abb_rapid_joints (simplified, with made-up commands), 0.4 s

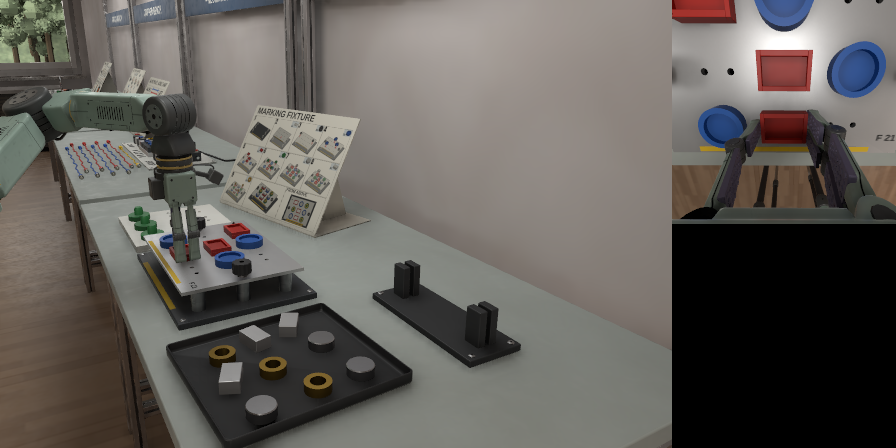R joints -59 109 73 127 65 91 -61, 577 -59 937, 0 0 -100, -18 -98 0, 56. Torso joints 615. Base. Camera 179 -1015 1305, 59 74 -31, 78 -63 0
MoveAbsJ [-58.7,109.0,73.3,126.8,65.2,91.3,-60.8], v10, fine, tool0;
g_MoveTo 55.9;
Set_torso [614.5];
Set_base [0.0,0.0,0.0];

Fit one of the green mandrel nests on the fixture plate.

MoveAbsJ [-58.8,109.4,72.5,126.4,64.4,91.8,-60.6], v20, fine, tool0;
g_MoveTo 65.2;
Set_base [0.1,-0.2,0.0];
